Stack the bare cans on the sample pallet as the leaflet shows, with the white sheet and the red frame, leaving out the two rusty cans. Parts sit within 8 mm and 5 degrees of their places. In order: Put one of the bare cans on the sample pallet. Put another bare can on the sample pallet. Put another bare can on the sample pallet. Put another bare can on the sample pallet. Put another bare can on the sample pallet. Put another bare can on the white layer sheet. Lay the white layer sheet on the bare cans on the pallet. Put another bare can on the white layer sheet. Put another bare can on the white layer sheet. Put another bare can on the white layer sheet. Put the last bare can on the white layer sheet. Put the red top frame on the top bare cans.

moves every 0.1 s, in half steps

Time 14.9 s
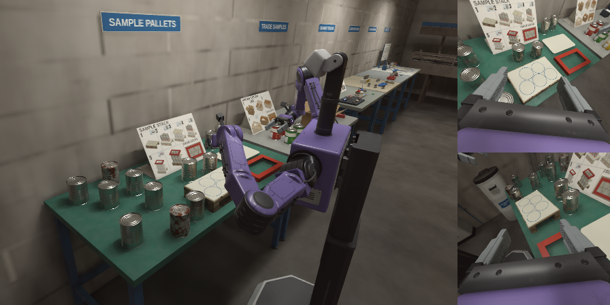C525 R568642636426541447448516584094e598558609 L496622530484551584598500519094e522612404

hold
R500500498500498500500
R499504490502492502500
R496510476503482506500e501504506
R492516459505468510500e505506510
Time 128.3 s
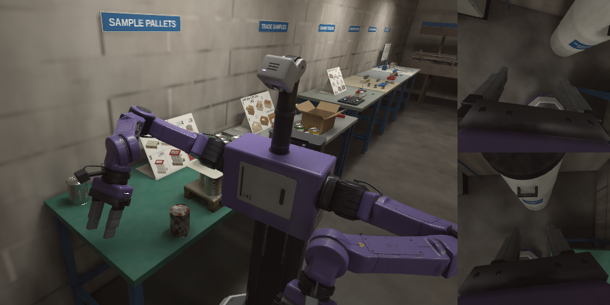C525 R424629398478589460412500548050e424590503 L537652342471589464421499561094e636607372

B502501483
B502501476
R498500502 L498500500 B503501470
L498498502 B504500464
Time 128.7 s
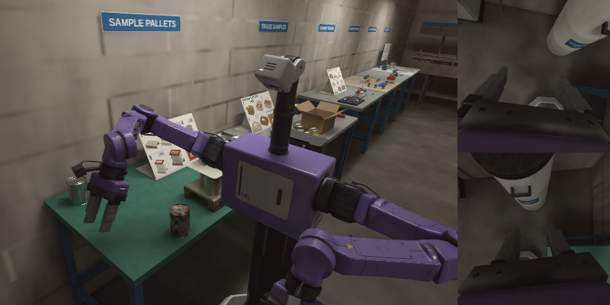C525 R419629405476589462415500553050e425590510 L528652342469589466425499566094e629607367

B505500458
B506500452
R498502500 B506500447
R498500502 L498500500 B507500442
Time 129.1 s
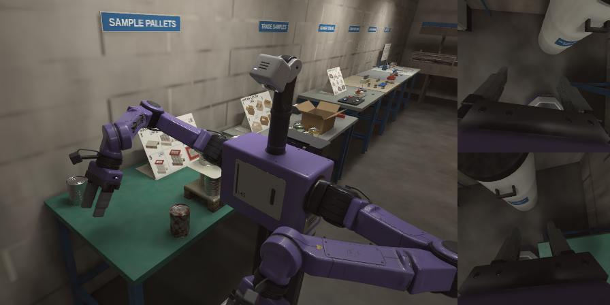C525 R409629421471589465423500563050e429591524 L510652344465589470433499575094e613606357

B507500437
B508500433
L498500502 B508500428
B509500424
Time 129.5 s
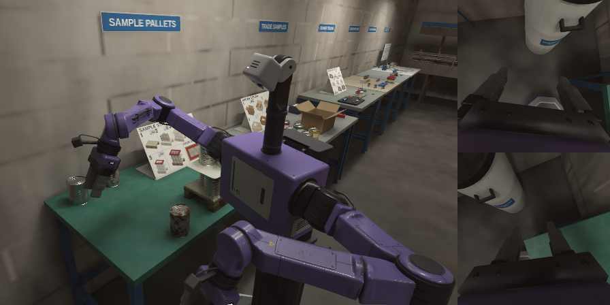C525 R399629446465589470435500576050e437591543 L484652352460589476448499585094e588606346

R500500502 B509500419
B510500416
B510500413
B511500411
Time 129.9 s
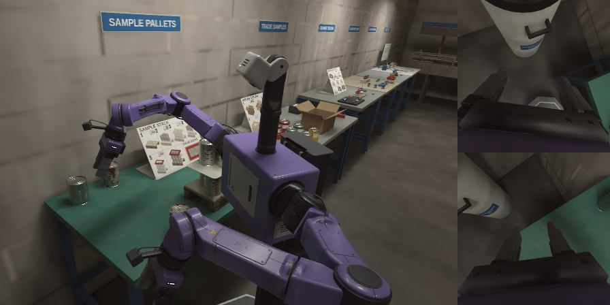C525 R393629478460589479453500588050e452591565 L455652368456589486468499595094e555606338

B511500408
R500500500500502500500 B511500405
B511500403
B511500403
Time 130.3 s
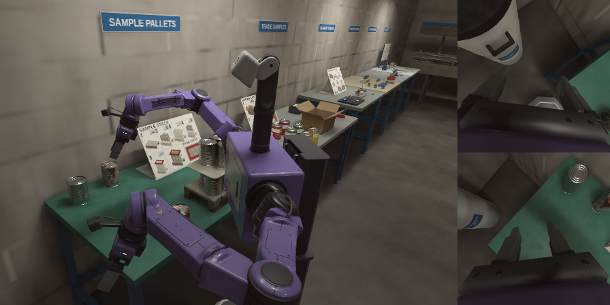C525 R394629509456589488474500597050e473591584 L431652388454589496489499599094e517606339

B511500402
B511500401
B512500401
B512500402
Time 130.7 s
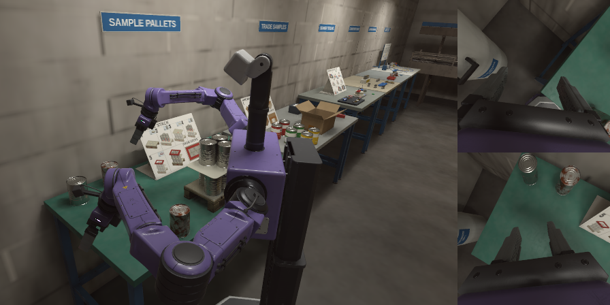C525 R407629550454589502503500600050e500591598 L407652424455589509518499598094e480606350

B512500403
B511500404
B511500406
B511500408
